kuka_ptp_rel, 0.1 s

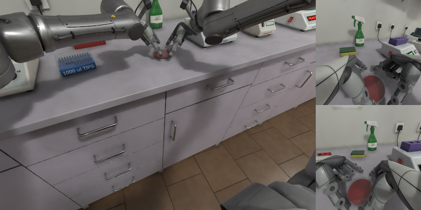R joints -43 138 31 110 76 -17 107, 684 -349 32, 23 52 -82, 89 -45 -4, 71, tips 9 -10 133, 17 108 135, 7 47 78, -11 44 70. L joints 106 13 -84 67 90 -35 78, 701 -312 36, -23 -59 -78, -95 32 4, 73, tips 9 10 133, 17 -113 134, 7 -47 76, -11 -45 66. Torso joints 480. Camera 130 -38 302, 65 -30 -70, -42 -91 0

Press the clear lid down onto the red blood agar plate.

R: PTP_REL {A1 1.72, A2 -1.55, A3 1.70, A4 -0.80, A5 6.38, A6 -3.21, A7 -6.59}
R: GRIP(73.2)
L: PTP_REL {A1 0.71, A2 0.93, A3 1.45, A4 -0.64, A5 1.96, A6 -1.71, A7 -2.24}
L: GRIP(74.1)
L: SET_ring({ring_x 0.0, ring_y -0.2, ring_z 1.2})
